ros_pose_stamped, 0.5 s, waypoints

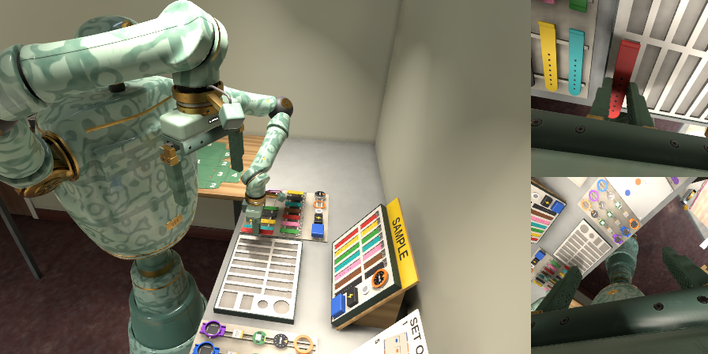R 464 -158 583, 3 0 -100, -10 -99 0, 110. L 261 247 79, 0 1 -100, 40 -92 0, 21. Base. Camera 790 -491 885, -46 70 -55, 83 55 -1
right_pose: {position: {x: 0.4639, y: -0.1584, z: 0.5825}, orientation: {x: -0.998, y: 0.052, z: -0.016, w: 0.001}}
right_gripper: {position: 0.1100}
left_pose: {position: {x: 0.2605, y: 0.2465, z: 0.0787}, orientation: {x: -0.979, y: -0.205, z: 0.000, w: 0.003}}
left_gripper: {position: 0.0208}
base: {forward: 0.0000, left: 0.0000, turn_left: 0.000}

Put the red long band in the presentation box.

right_pose: {position: {x: 0.4631, y: -0.1576, z: 0.5828}, orientation: {x: -0.998, y: 0.052, z: -0.016, w: 0.002}}
left_pose: {position: {x: 0.2611, y: 0.2412, z: 0.0569}, orientation: {x: -0.979, y: -0.205, z: -0.002, w: 0.000}}
left_gripper: {position: 0.0112}
